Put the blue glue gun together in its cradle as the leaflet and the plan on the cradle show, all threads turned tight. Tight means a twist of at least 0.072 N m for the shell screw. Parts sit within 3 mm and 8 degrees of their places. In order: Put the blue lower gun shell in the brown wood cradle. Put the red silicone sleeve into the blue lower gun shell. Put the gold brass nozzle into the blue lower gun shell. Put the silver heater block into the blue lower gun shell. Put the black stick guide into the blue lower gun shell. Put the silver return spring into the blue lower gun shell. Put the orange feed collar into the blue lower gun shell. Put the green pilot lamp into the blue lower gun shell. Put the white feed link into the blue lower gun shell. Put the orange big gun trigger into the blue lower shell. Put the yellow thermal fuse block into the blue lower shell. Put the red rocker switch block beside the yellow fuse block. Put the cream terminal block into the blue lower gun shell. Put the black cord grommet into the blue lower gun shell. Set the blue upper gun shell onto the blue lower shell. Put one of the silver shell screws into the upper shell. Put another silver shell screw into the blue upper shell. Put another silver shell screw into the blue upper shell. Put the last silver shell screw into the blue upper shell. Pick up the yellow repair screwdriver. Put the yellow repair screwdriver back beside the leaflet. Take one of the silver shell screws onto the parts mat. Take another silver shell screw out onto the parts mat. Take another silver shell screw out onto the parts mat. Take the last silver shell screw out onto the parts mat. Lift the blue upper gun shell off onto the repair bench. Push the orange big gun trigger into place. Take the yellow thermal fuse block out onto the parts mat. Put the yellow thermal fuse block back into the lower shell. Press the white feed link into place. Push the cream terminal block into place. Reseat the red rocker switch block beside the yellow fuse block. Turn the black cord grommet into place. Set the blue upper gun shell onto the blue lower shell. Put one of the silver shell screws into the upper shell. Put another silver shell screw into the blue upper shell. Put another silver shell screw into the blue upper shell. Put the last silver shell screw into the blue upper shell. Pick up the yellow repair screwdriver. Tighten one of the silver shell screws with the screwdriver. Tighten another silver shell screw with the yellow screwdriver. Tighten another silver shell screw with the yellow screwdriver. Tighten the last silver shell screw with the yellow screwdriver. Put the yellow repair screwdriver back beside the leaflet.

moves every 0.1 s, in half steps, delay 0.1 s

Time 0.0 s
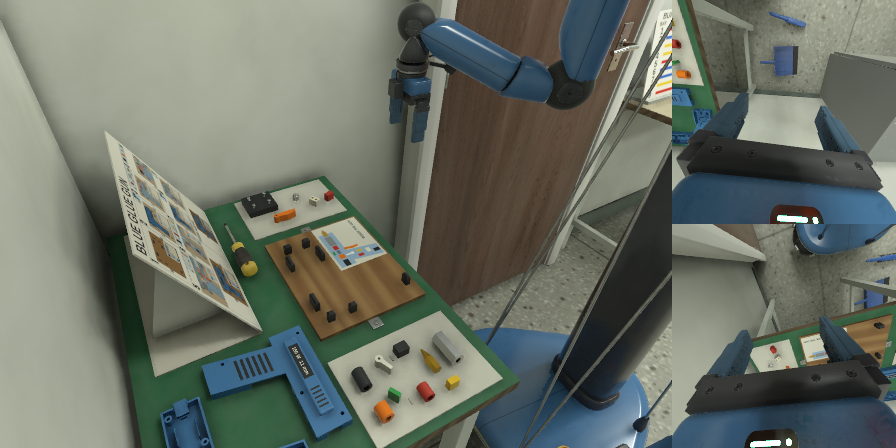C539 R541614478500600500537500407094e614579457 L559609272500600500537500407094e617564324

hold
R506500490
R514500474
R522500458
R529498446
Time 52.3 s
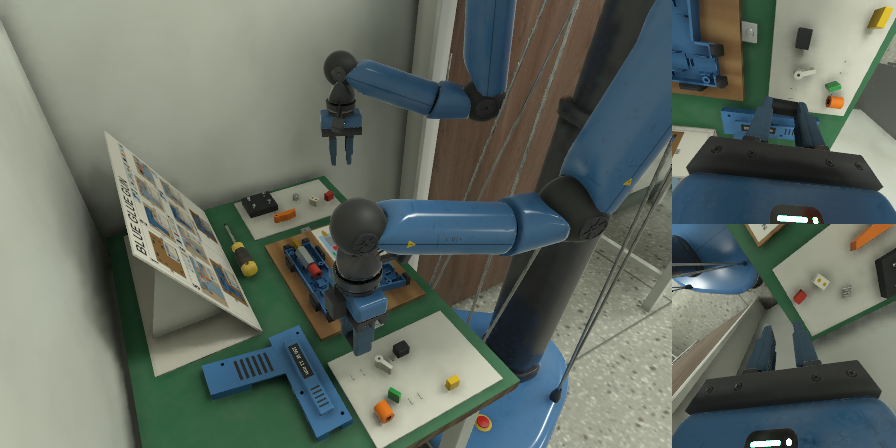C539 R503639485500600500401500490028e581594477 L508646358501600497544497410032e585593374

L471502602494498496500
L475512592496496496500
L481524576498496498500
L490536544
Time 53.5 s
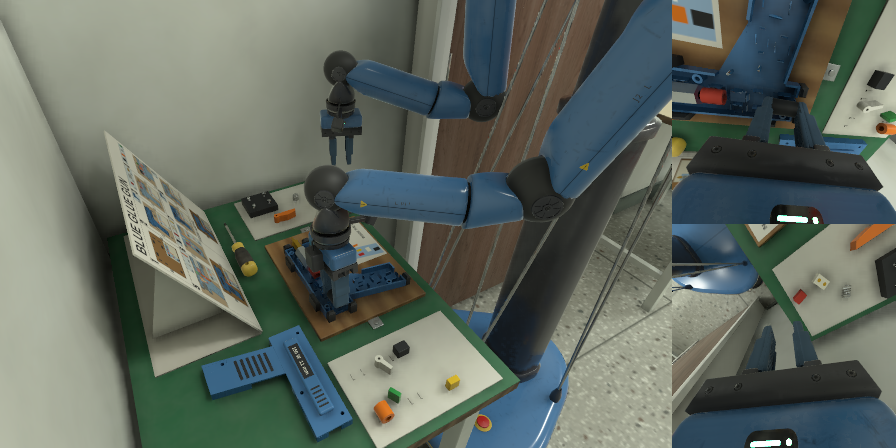C539 R503639485500600500401500490028e581594477 L500654386505599491547490412032e576591382

L500502500
L500504500
L500506500
L500506500
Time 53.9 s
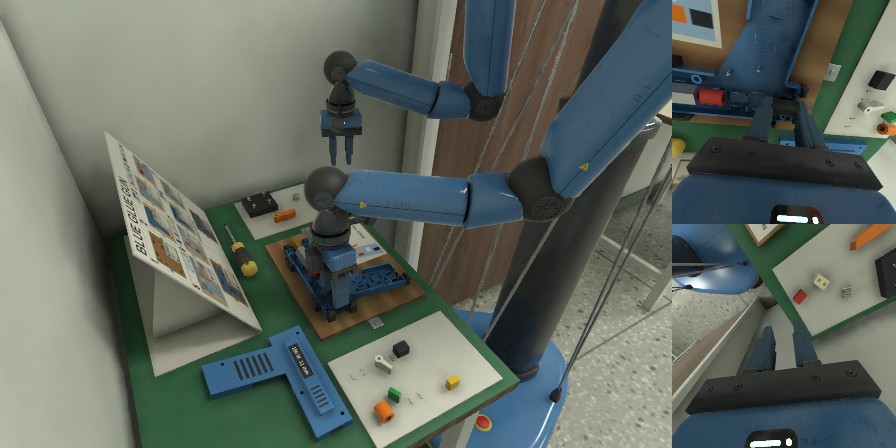C539 R503639485500600500401500490028e581594477 L500655386505599491547490412032e576590382

L500504502
L498502504502500500500
L500502502506500504500
L500502500510500506500
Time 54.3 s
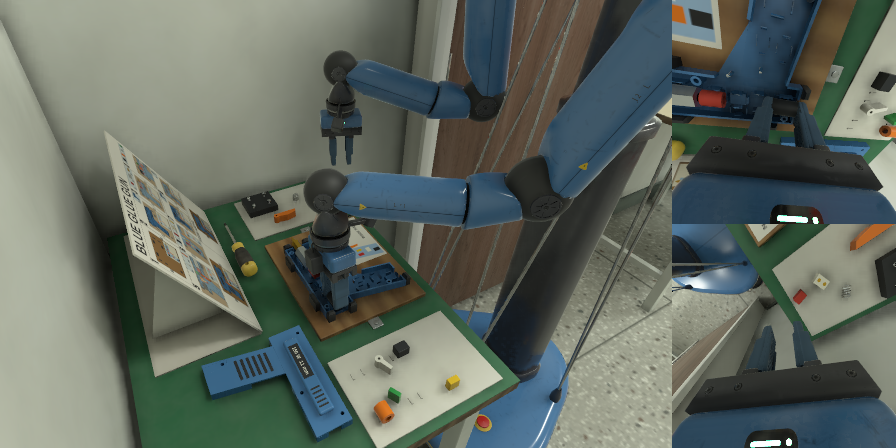C539 R503639485500600500401500490028e581594477 L500656387505600492547491412032e576590382

L500502500510500506500
L500502498510500506500
hold
hold
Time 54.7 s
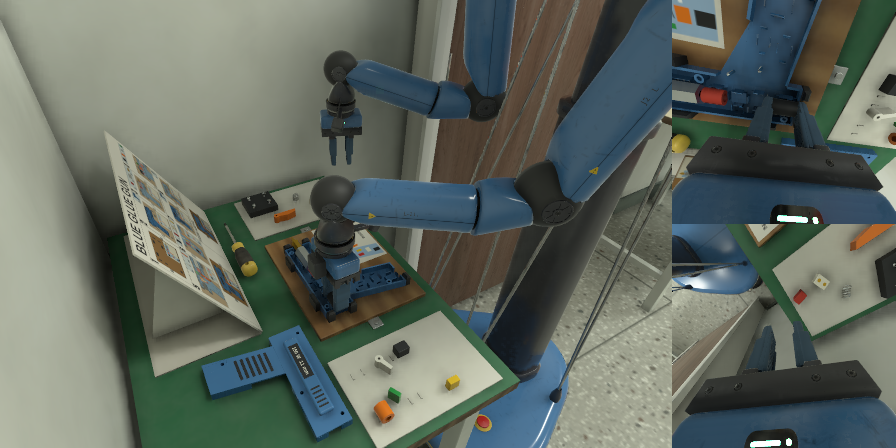C539 R503639485500600500401500490028e581594477 L500657386500600500547500412032e579591381

hold
hold
L502500500502500500510
L502500500502500500506
L500500500
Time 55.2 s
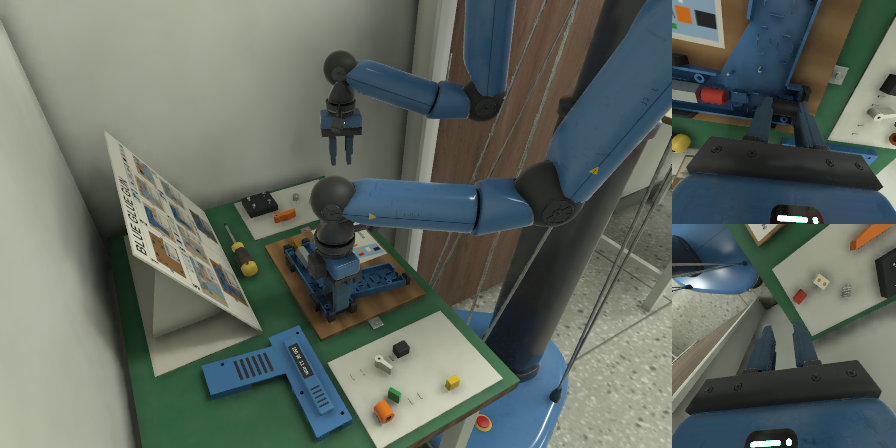C539 R503639485500600500401500490028e581594477 L500657387500600500547500412032e579592380

hold
hold
hold
hold
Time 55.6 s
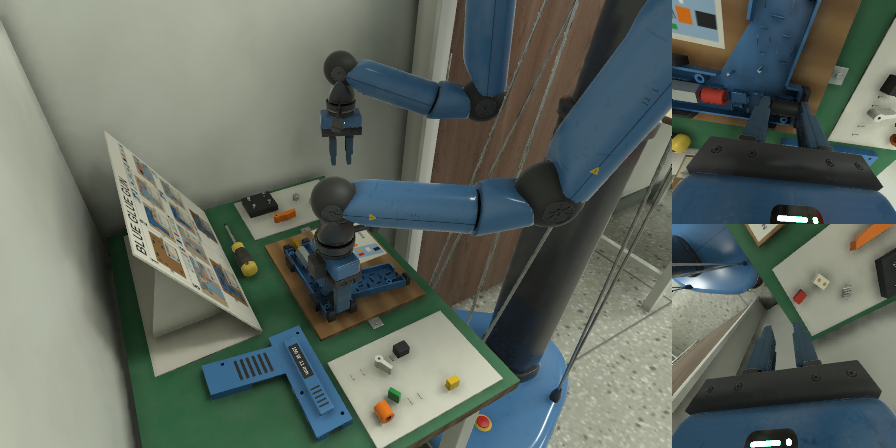C539 R503639485500600500401500490028e581594477 L500657387500600500547500412038e579592380

hold
R474506494 L502474500
R446514487 L504448494500496500495
R420520481 L510450468500474500500
R404524479 L519464438500448500500
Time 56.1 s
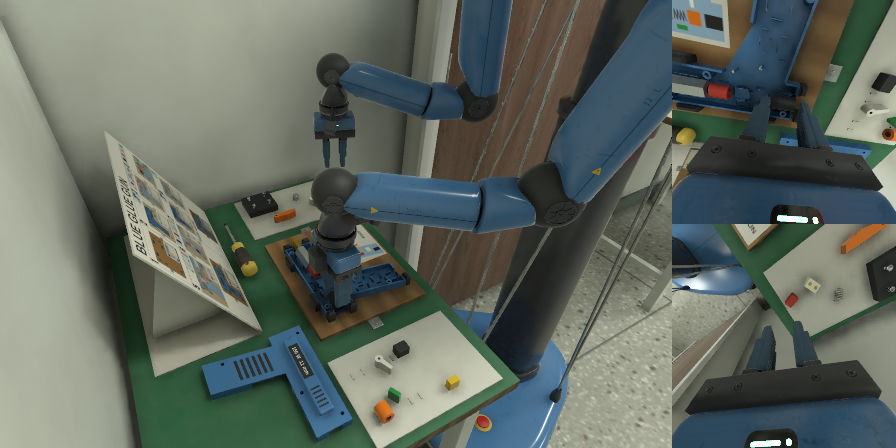C539 R497640484500600500401500490028e575595478 L500651386500600500548501412038e580592380

R404530477 L529480414500430498500
R416536479 L535494400500420498500
R448540486 L537500396498416500500
R480540494 L537500396498416500500
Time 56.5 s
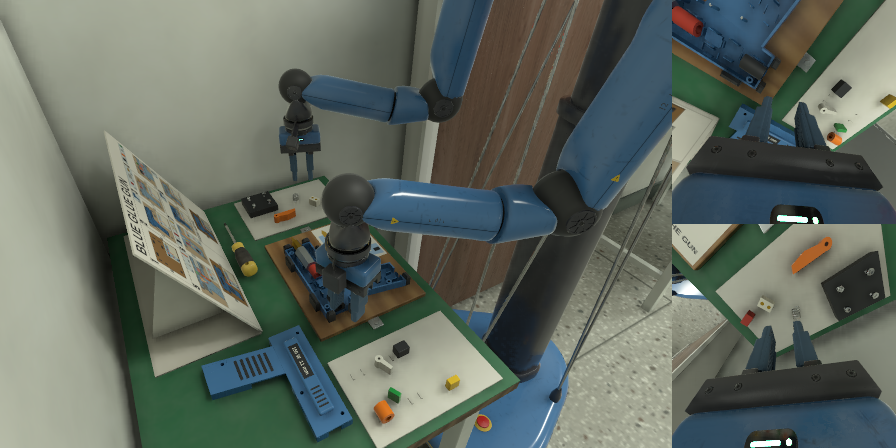C539 R477647479501600500401501490028e556595478 L506646368500600501584500446033e586593376

R498526500 L537500396500416500500
L537500396500414500500
L535506400498418498500
L531514410498428498500
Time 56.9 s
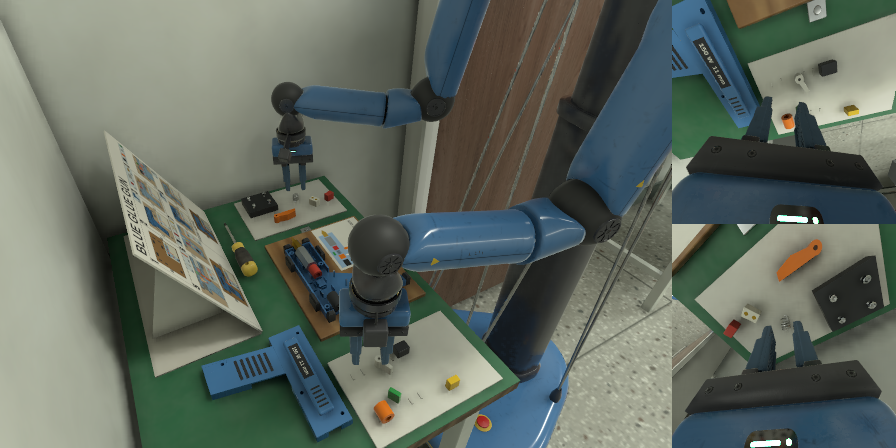C539 R474653478500600500401500490028e554595478 L514646345499600501600500510033e589594372

L519526440498452500500
L508534474498478500500
R500500500 L502524492
hold
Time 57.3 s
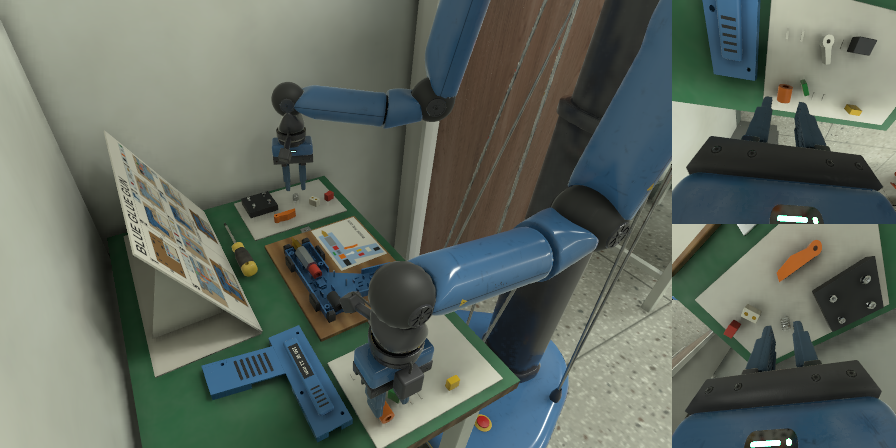C539 R474653478500600500401500490028e554595478 L519651331500600500589500546033e590594369

L500498500500500500500
hold
R500502500500502500500 L500500500
R498516500500506500500
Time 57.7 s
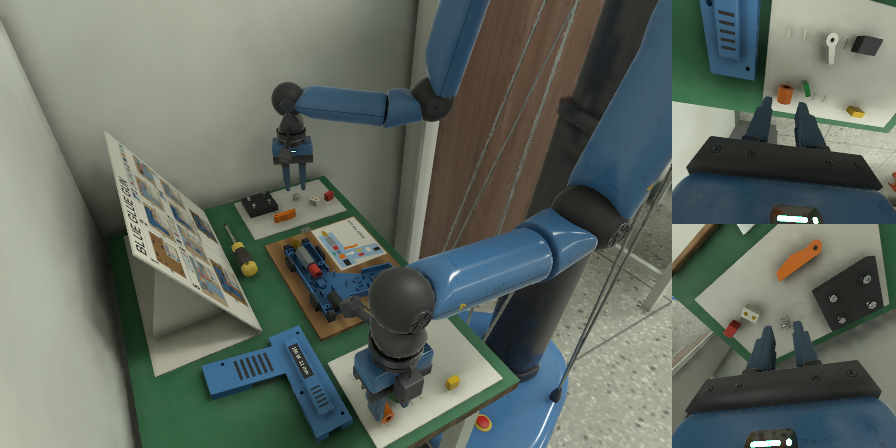C539 R474653478500600500401500490028e554595478 L519652331500600500588500547033e589594369

R496530500500510500500
R498534500
R500530500
R500518500
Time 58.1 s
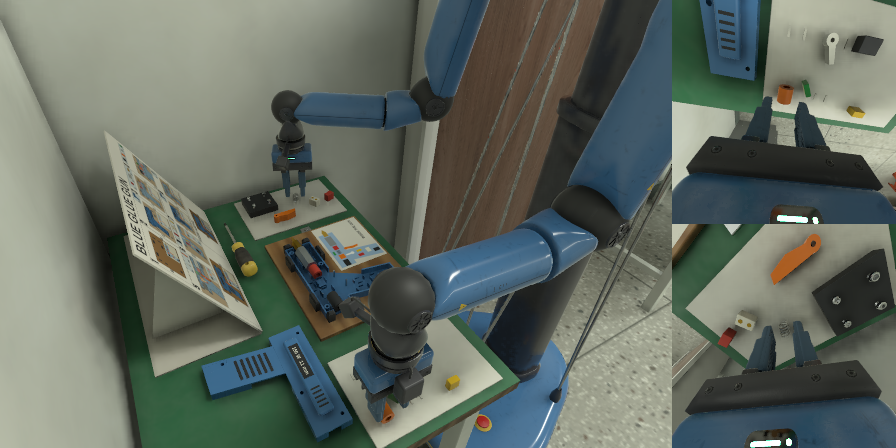C539 R473659478500600500400500495028e553595478 L519652331500600500588500547033e590594369

hold
hold
R500498500500500500481
hold
hold
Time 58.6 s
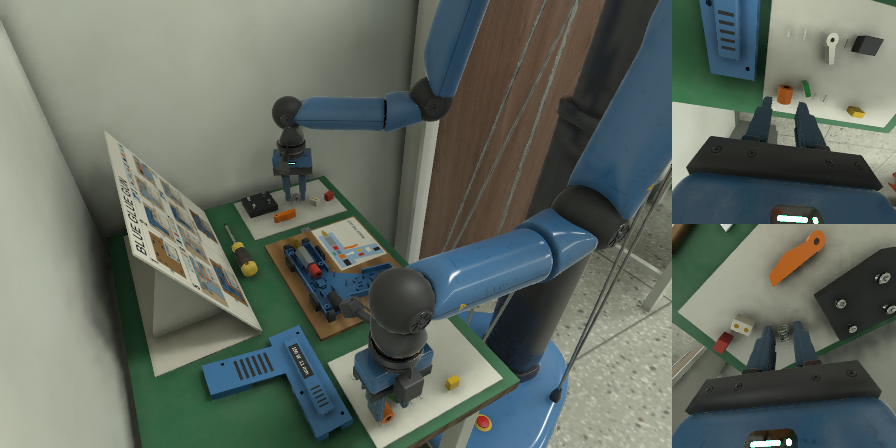C539 R473661478500600500400500495028e553595478 L519652331500600500588500547033e590594369

hold
hold
hold
hold
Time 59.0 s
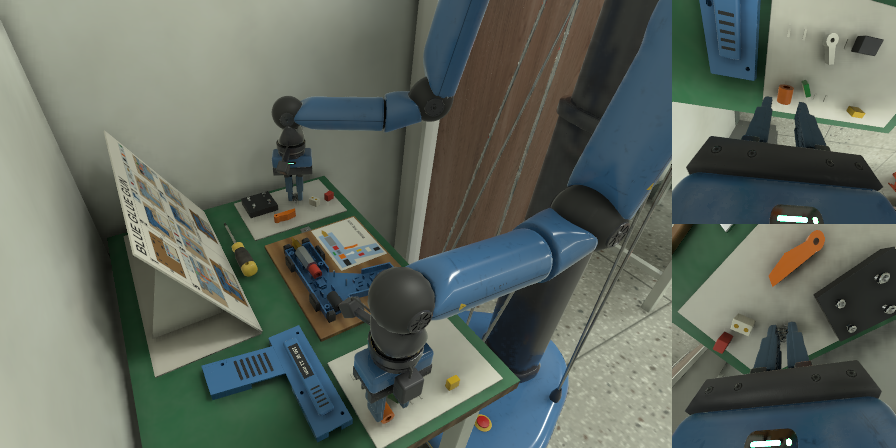C539 R473661478500600500400500495014e553595478 L519652331500600500588500547033e590594369

hold
R500476500
R502450498
R506434482500498500500
R510432462502494500500
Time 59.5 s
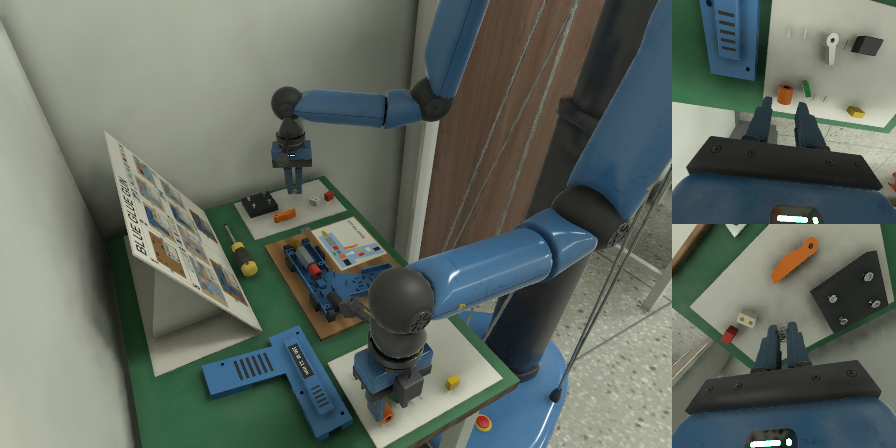C539 R474654477500600500400500495014e553595478 L519652331500600500588500547033e590594369

R517456436504490500500
R523484412504486500500
R525498400504484502500
R523500400504484502500
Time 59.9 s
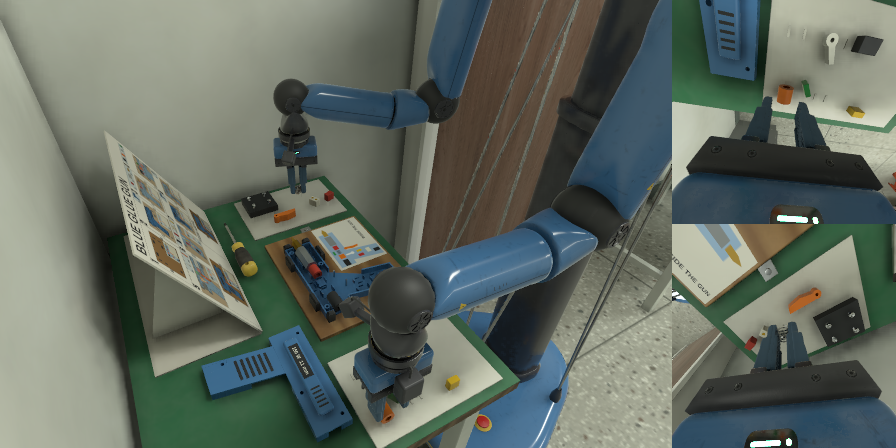C539 R478646462499600503401499486014e556595477 L519652331500600500588500547033e590594369

R523502400504484500500
R523500400504484500500
R523500400504484502500
R525500400504484502500
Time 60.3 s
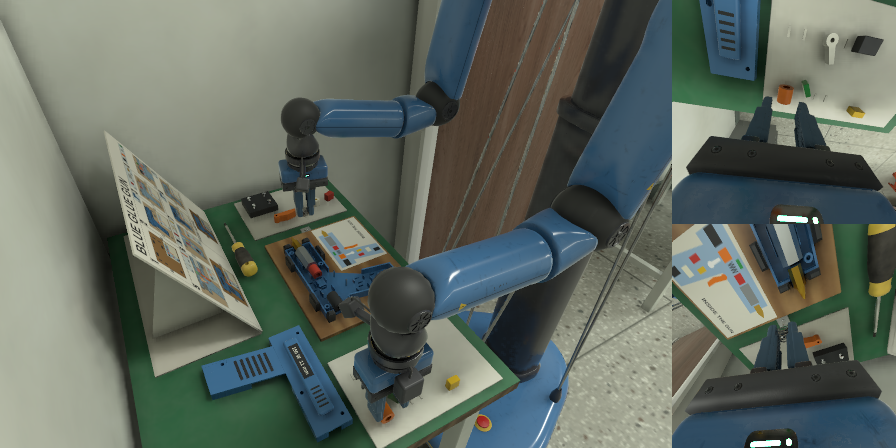C539 R483646439497600507404499474014e555595473 L519652331500600500588500547033e589594369

R525500400504484502500
R523500400504484500500
R523500400504484500500
R523502404504484502500
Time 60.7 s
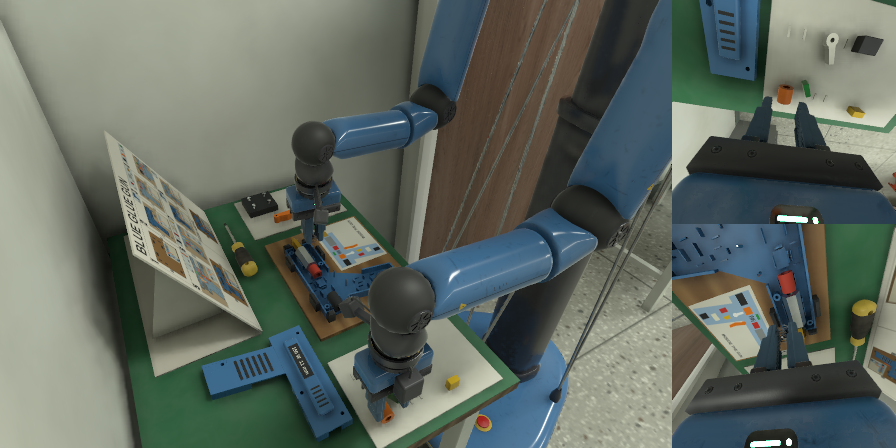C539 R489646417495599511408500462014e551594465 L519652331500600500588500547033e590594369

R519516418504486502500
R513532438502490500500
R508540466
R502538490500498500500
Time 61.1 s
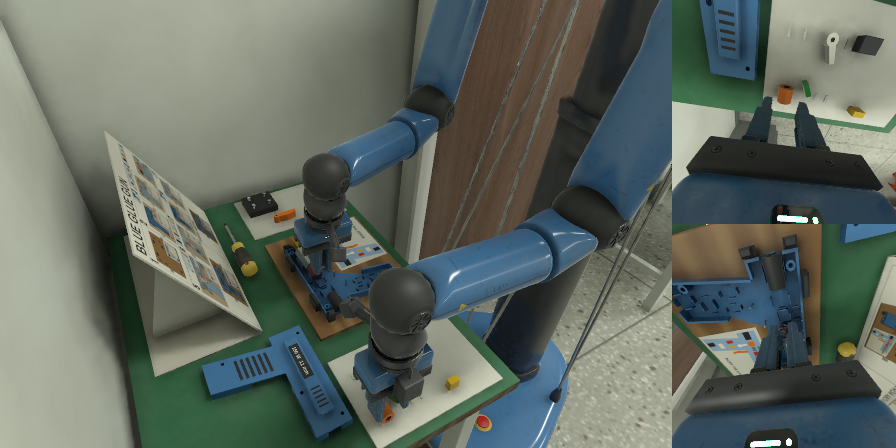C539 R493651401493599514411500454014e547591455 L519652331500600500588500547033e590594369

R500524502
hold
hold
hold
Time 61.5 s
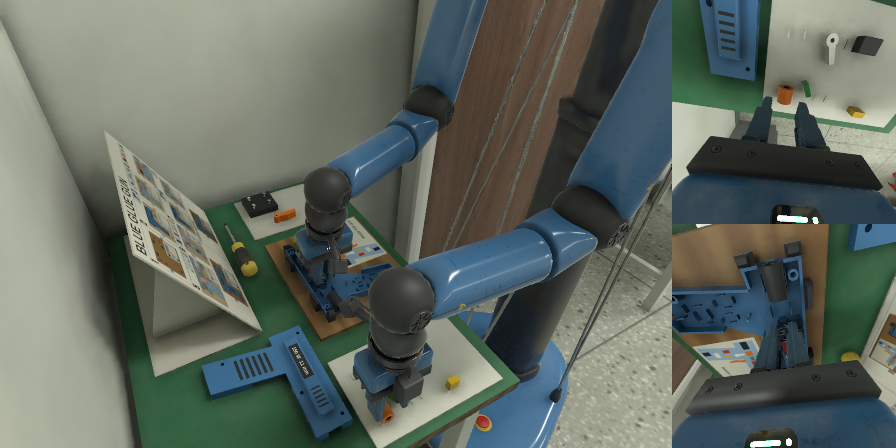C539 R493655400493599514412500453014e547590454 L519652331500600500588500547033e590594369

hold
hold
hold
R500502498
R500504498
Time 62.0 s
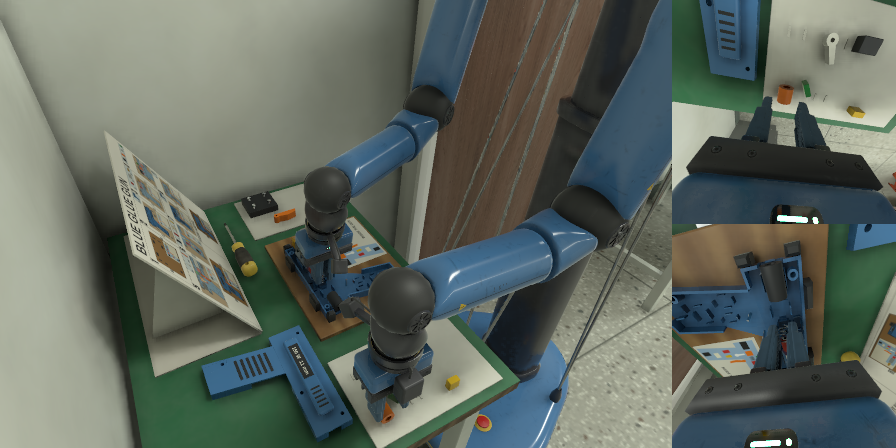C539 R493655400493599514412500453014e547590454 L519652331500600500588500547033e590594369

R500506498
R500506500
R500504498
R502502498498500500500
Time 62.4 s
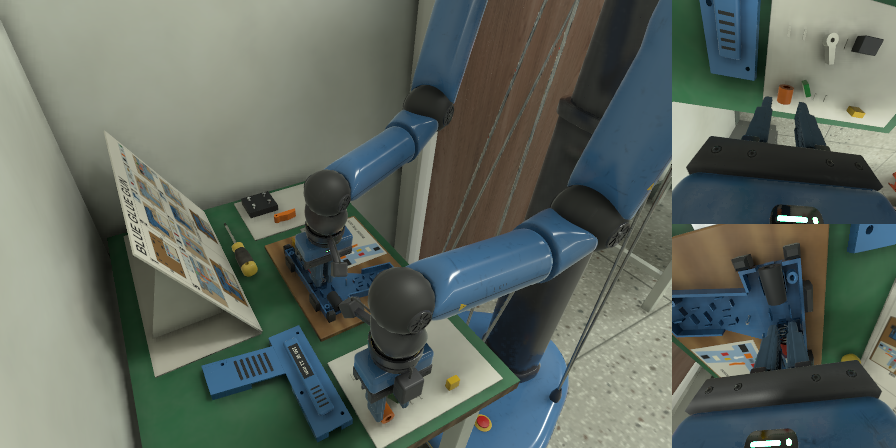C539 R493656400493599514412500453014e547590454 L519652331500600500588500547033e590594369

R502500498492500496500
R500502500486500492500
R500502502482500492500
R500500502482500492500
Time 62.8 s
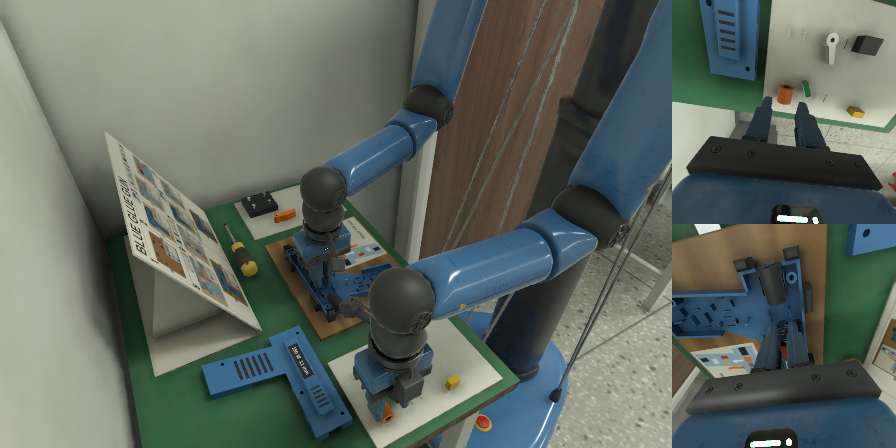C539 R493657400497600506412500453014e547591456 L519652331500600500588500547033e590594369

R500500502490500494500
hold
hold
R500500498500500500510
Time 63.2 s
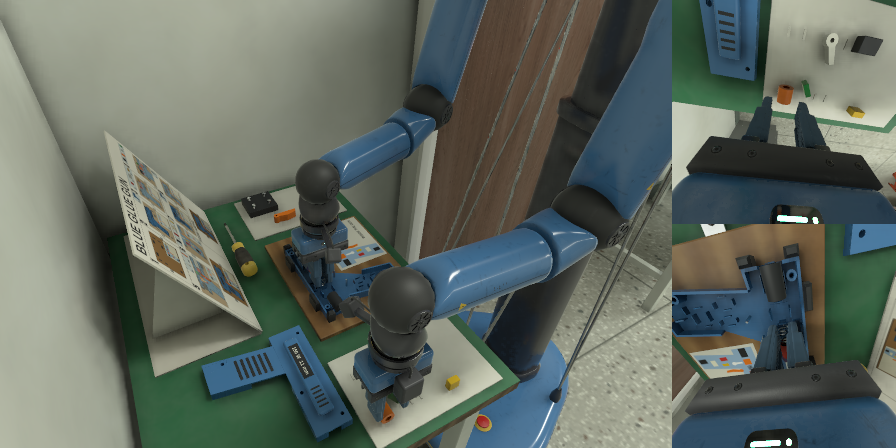C539 R493657400500600500412500453014e547591458 L519652331500600500588500547033e590594369

R500500500500500500505
hold
hold
hold
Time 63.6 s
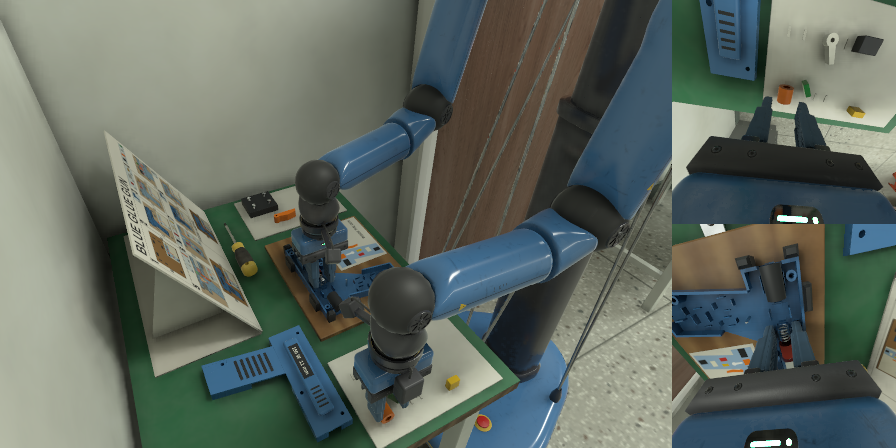C539 R493657400500600500412500453024e547591458 L519652331500600500588500547033e590594369

R500498500
R500496500
hold
hold
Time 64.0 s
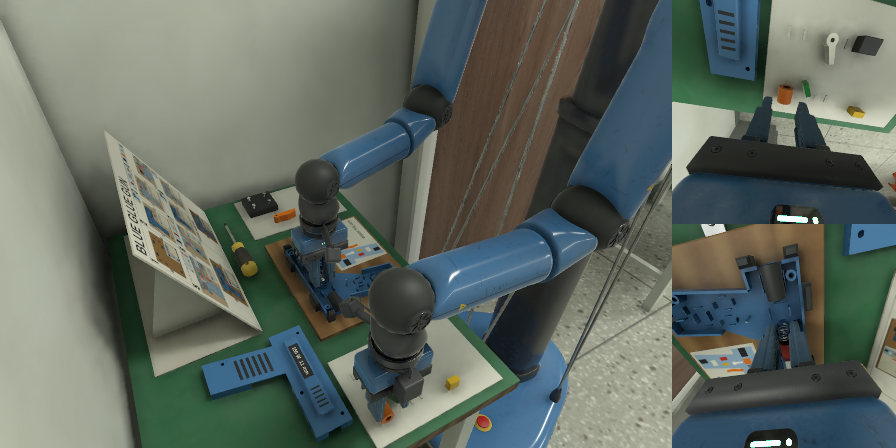C539 R493657400500600500412500453019e547591458 L519652331500600500588500547033e590594369

hold
R500476500 L498516502
R498454504500496500508 L498532504
R490450526500480500500 L500536502
R480458550500460500500 L502530500500500500480
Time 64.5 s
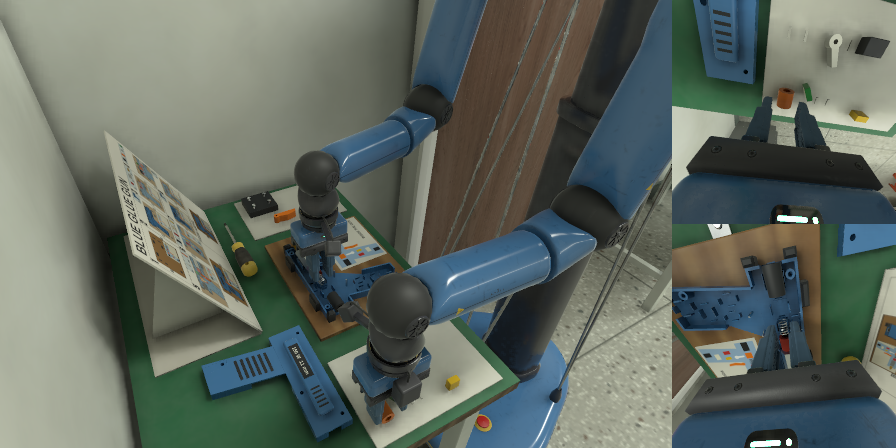C539 R492651400500600500412500452019e548591459 L519656332500600500588500547033e589594369

R471476574500444500500 L500516500
R467494590500432500500 L500504502
R465500594502426500500 L500500502
R463500594502426500500
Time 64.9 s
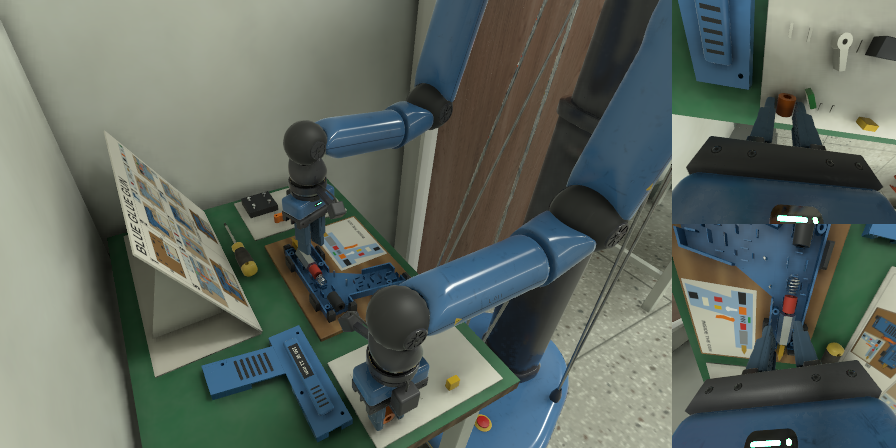C539 R486646416500600499438499421027e549593465 L519660332500600500588500547021e589594369

R463500594502426500500
R463500592500426500500
R461500592500426502500 L500500500500500500490
R463502594502426502500
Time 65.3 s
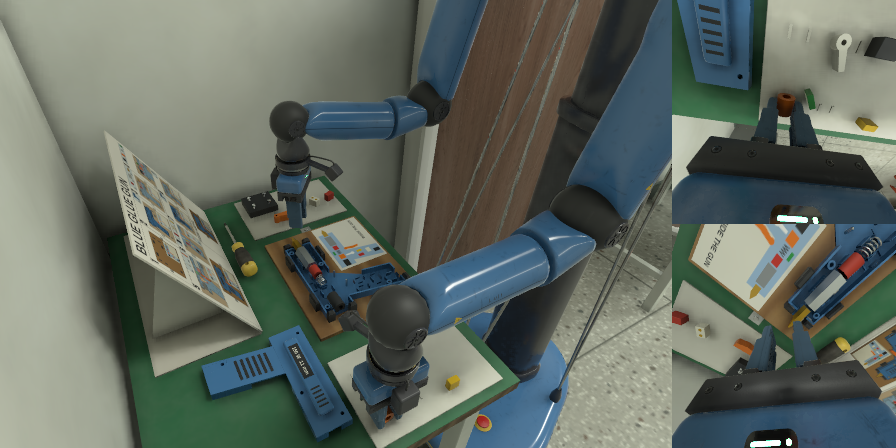C539 R478646436500600499490499400027e550594471 L519660332500600500588500547021e589594369

R467508588502430500500
R469518576502440500500
R478528548502462502500
R492532520502482502500
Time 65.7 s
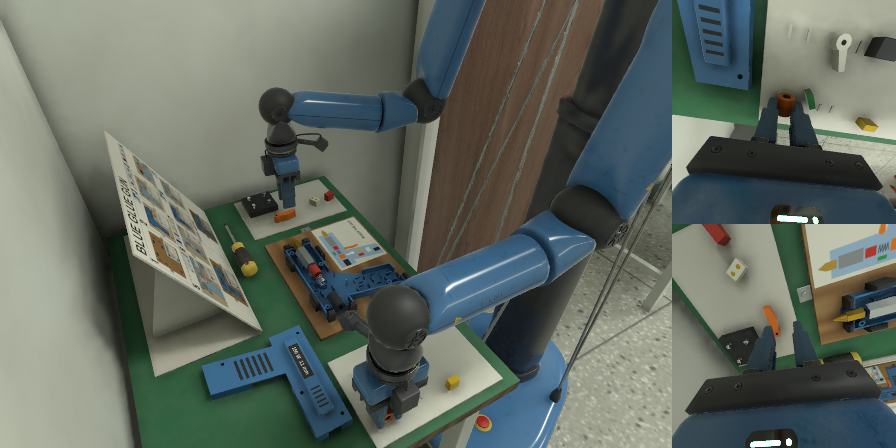C539 R470648456500600499541499409027e548594474 L519660332500600500588500547021e589594369

R498520504
R500506500
R500500500500500500500
hold
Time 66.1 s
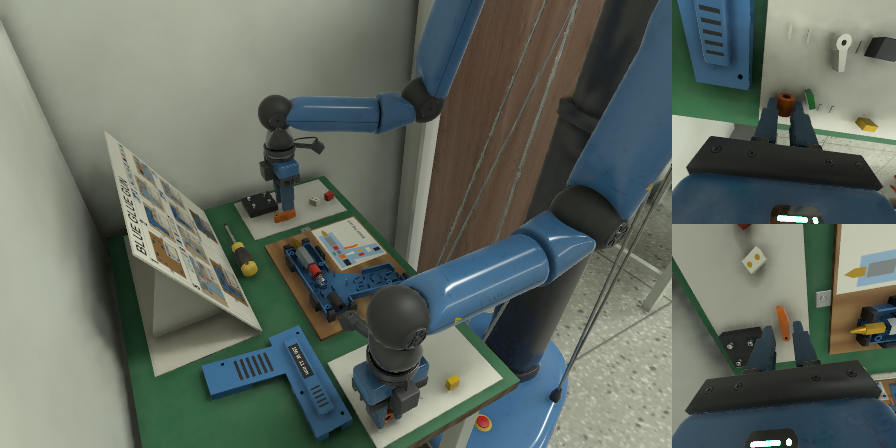C539 R469652458500600500548500412027e548594475 L519660332500600500588500547021e589594369

L500496500
L500478500
L500454502
L494436516498500500500
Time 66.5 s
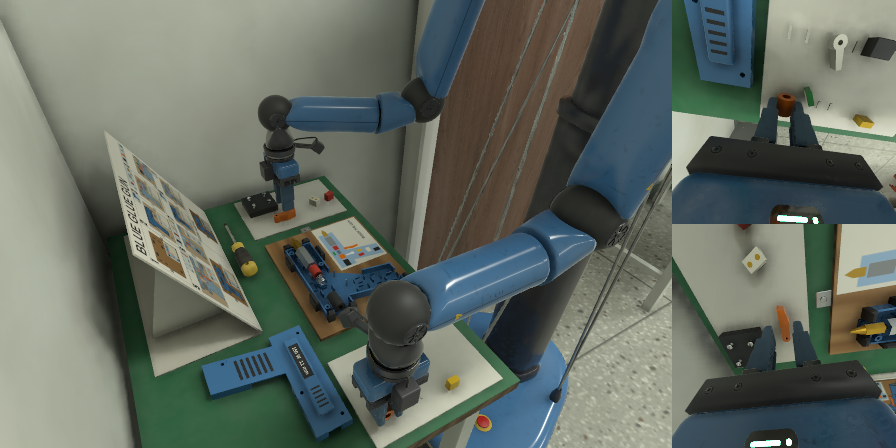C539 R469653458500600500548500412027e548594475 L519657332500600500588500547021e589594369

L488434536
L479458562496500498500
R500500500 L471486584496500496500
L467498592496500496500
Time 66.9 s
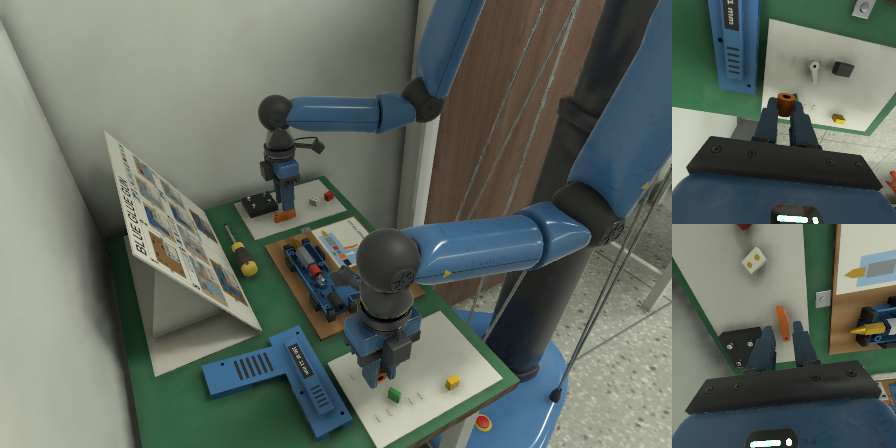C539 R469652458500600500548500412027e548594475 L515646342501600497588500547021e589594371

L465500592496500498500
L465500592496500498500
L467500592496500498500
L467500592496500498500
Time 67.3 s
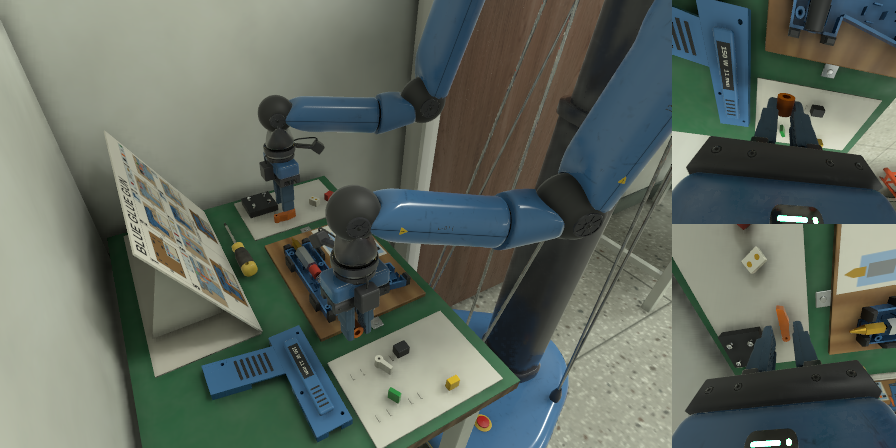C539 R469652458500600500548500412027e548594475 L507646363503600493588500547021e585593375

L465500592496500498500
L467500592496500498500
L467502590496500498500
L473516574496500498500
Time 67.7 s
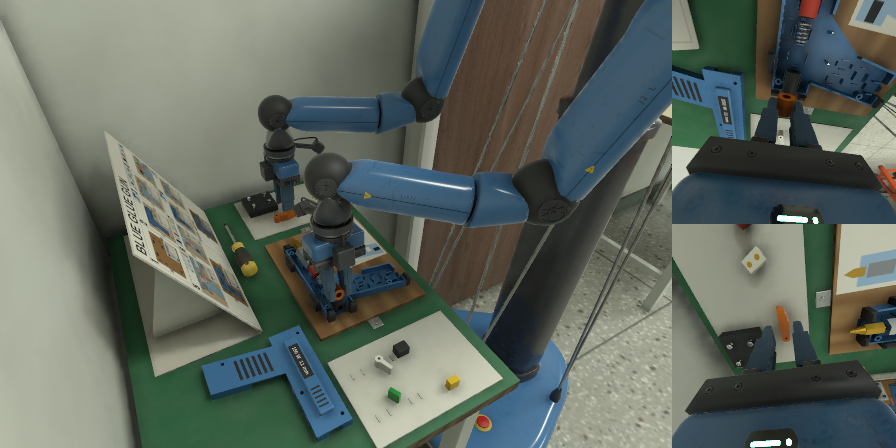C539 R469652458500600500548500412027e548594475 L500646383505599489588500547021e577591381

L481532554
L490540528500500500500
L498536508
L500522500
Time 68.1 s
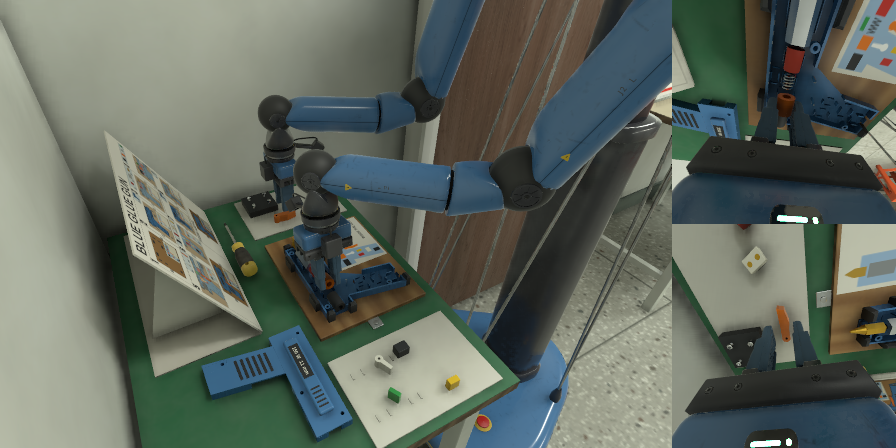C539 R469653458500600500548500412027e548594475 L496653394507599487588500547021e571588385

hold
hold
hold
hold
hold
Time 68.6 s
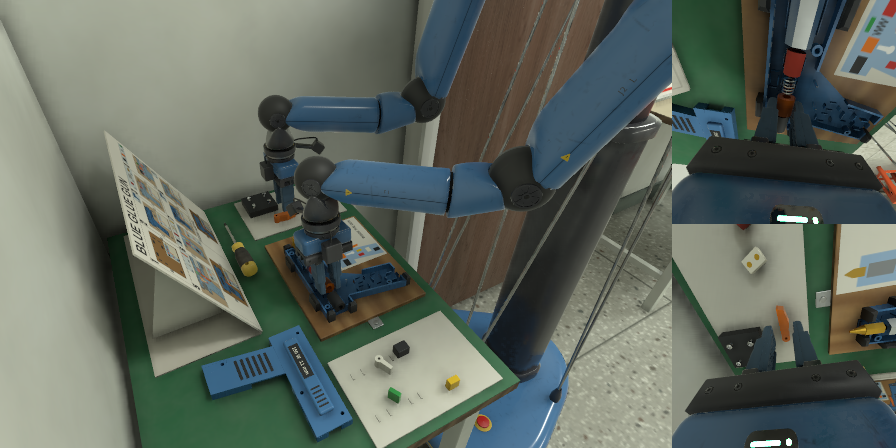C539 R469653458500600500548500412027e548594475 L496655394506599488588500547021e570588385

hold
L502498498
L502498496
L502502498
L502504500
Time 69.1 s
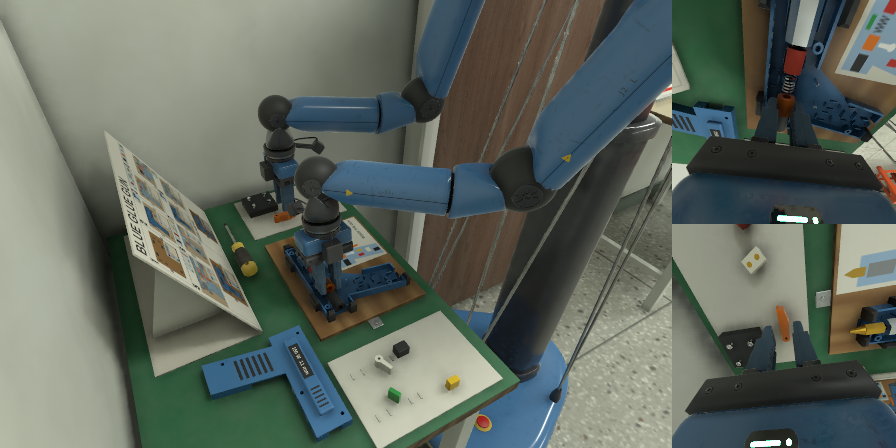C539 R469652458500600500548500412027e548594475 L496655393506599488588500547021e571588385

L500506500
L500508500
L500504502
L500502502
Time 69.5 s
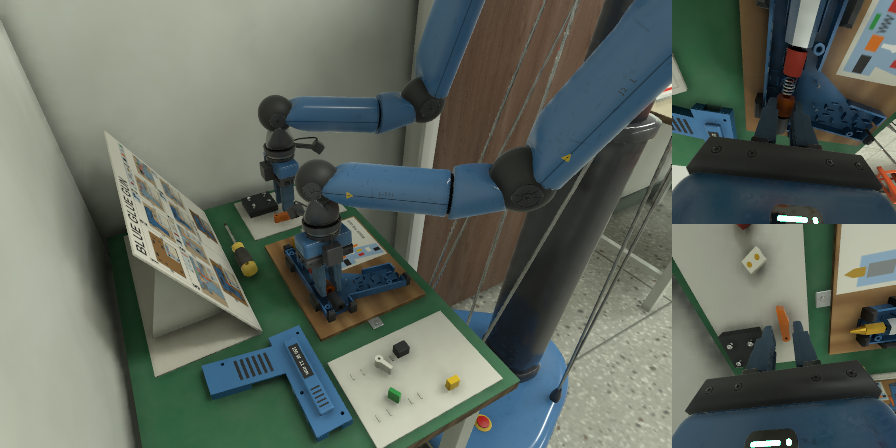C539 R469652458500600500548500412027e548594475 L496657393506599488588500547021e571588385

L498502502506500504500
L500502500514498508500
L502502498516500508500
L502502498514500508500
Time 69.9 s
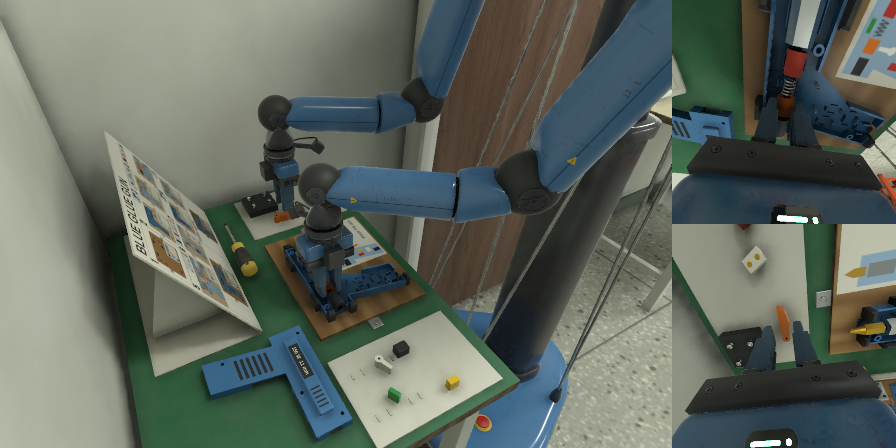C539 R469653458500600500548500412027e548594475 L496657393503600494588500547021e573589384

L500502498510500506500
hold
hold
hold
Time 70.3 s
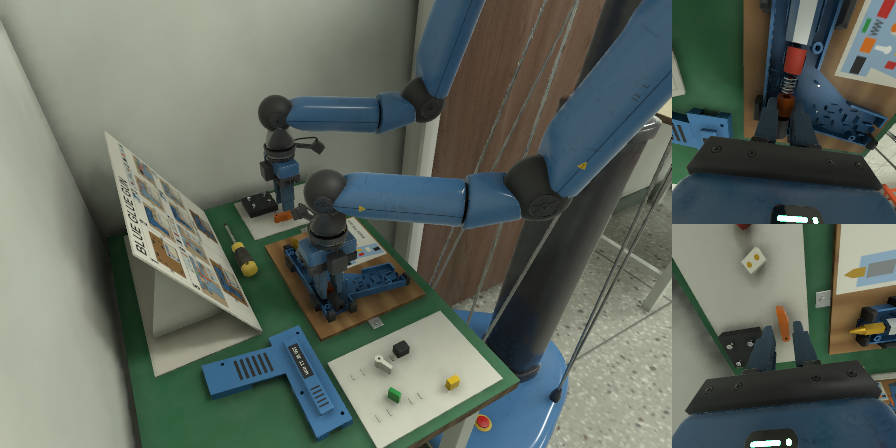C539 R469652458500600500548500412027e548594475 L496657393499600500588500547021e576590382

L500500500500500500510
L500500500500500500505
hold
hold
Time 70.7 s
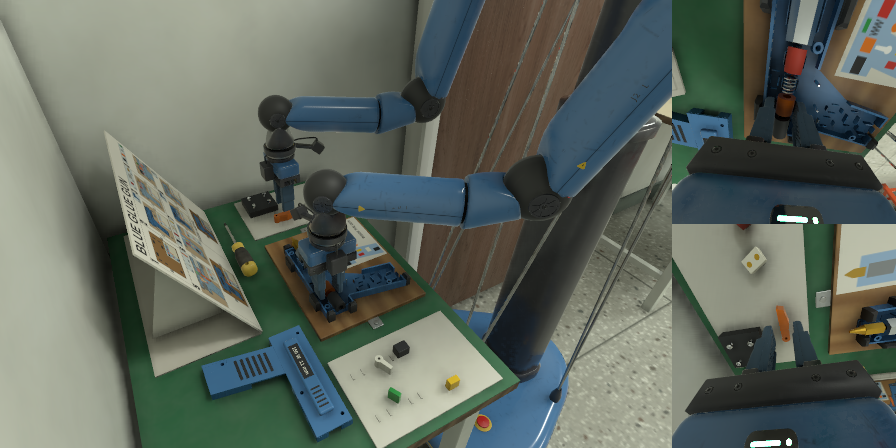C539 R469652458500600500548500412027e548594475 L496657393500600500588500547031e575590382

hold
L502498500
L500496500
hold
